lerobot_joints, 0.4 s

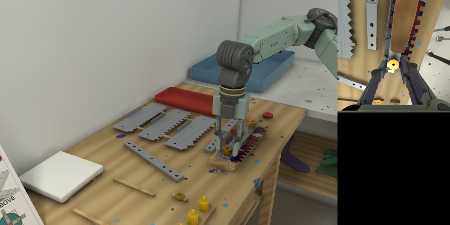R joints 36 113 -80 124 -65 85 157, 546 197 879, 0 0 -100, -92 -38 0, 34. Torso joints 578. Base. Camera 67 890 1366, 65 -63 -43, -70 -71 0
{"j1.pos": 35.6, "j2.pos": 112.9, "j3.pos": -79.8, "j4.pos": 124.5, "j5.pos": -65.3, "j6.pos": 85.1, "j7.pos": 157.3, "grip.pos": 28, "t1.pos": 577.7, "forward.pos": 0.0, "left.pos": 0.0, "turn_left.pos": 0.0}

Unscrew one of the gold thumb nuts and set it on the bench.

{"j1.pos": 35.7, "j2.pos": 112.8, "j3.pos": -80.0, "j4.pos": 124.5, "j5.pos": -65.5, "j6.pos": 84.9, "j7.pos": 159.2, "grip.pos": 28, "t1.pos": 577.3, "forward.pos": -0.2, "left.pos": 0.0, "turn_left.pos": 0.0}
